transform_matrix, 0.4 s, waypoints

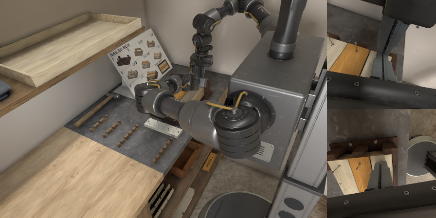R 457 -333 926, 0 0 -100, -99 -16 0, 3. L 454 -317 905, 14 -86 -49, -99 -16 0, 1. Base. Camera -36 672 1589, 48 -62 -62, -83 -56 -9
right matrix: 0.157 -0.988 0.001 0.457 -0.988 -0.157 -0.002 -0.333 0.002 -0.001 -1.000 0.926; gripper: 0.003
left matrix: 0.081 -0.987 0.140 0.454 -0.482 -0.162 -0.861 -0.317 0.873 0.002 -0.488 0.905; gripper: 0.001
base: 0.000 0.000 0.000

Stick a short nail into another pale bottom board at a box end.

right matrix: 0.156 -0.988 0.001 0.457 -0.988 -0.156 -0.002 -0.333 0.002 -0.001 -1.000 0.928; gripper: 0.014
left matrix: 0.080 -0.987 0.140 0.454 -0.482 -0.162 -0.861 -0.317 0.873 0.001 -0.488 0.905; gripper: 0.000
